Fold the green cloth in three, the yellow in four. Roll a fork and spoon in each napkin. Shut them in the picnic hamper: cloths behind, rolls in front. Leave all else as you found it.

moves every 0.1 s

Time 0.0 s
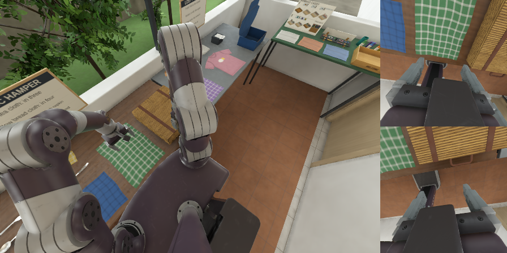C562 R488665346500600500560500580094e495543322 L412663313500600500560500580094e429554269 E447562

R500499498 L500499498
E508498
E530494
E562487
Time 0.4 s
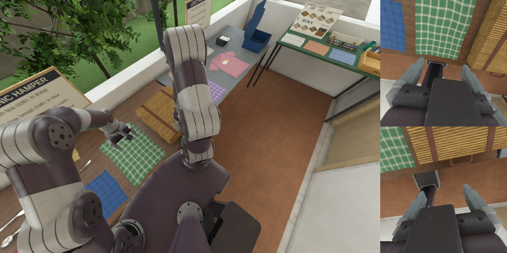C561 R494665346500600499565500576094e500543322 L417663318501600499565500576094e431554273 E451561

E596481
E624475
E643471
E651469
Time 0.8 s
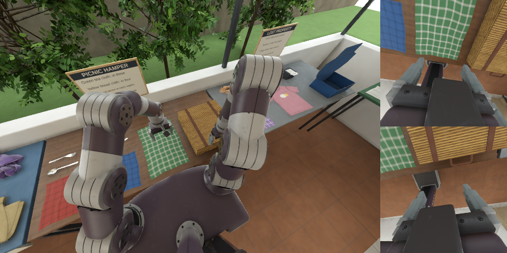C555 R550667333500600499594500535094e543545309 L469665346500600499594500534094e459556300 E480555

E647470
E630474
E602479
E566487
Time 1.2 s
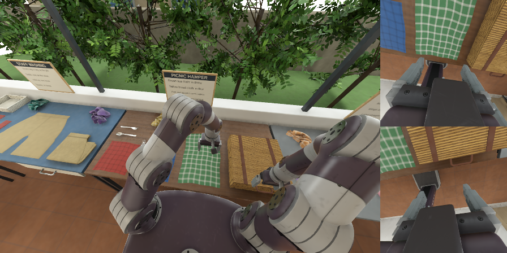C549 R594669292500600499598500483094e576546275 L531667345500600499598500482094e499558311 E510549

hold
R499499499
hold
hold
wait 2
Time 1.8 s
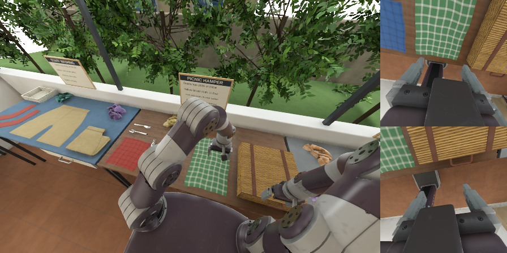C548 R599669285500600499597500475094e579547269 L540667342500600499597500474094e505558310 E515548

hold
B505500500
B517500500
B532500500
